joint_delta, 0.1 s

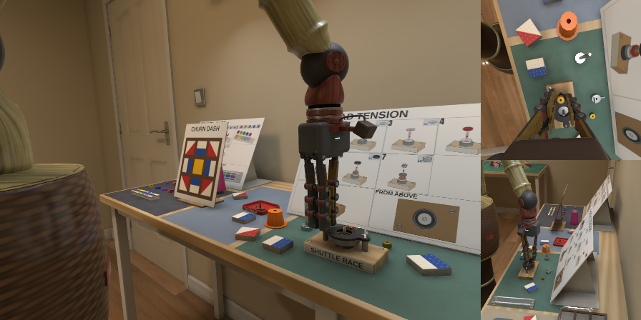R joints 9 23 36 87 -1 34 -115, 592 -92 65, -1 -1 -100, 96 29 -1, 22. Torso joints 251. Base. Camera 271 -515 251, 34 93 -13, 93 -35 -5

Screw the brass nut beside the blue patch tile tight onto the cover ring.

R503502499499507503184478 B500500500
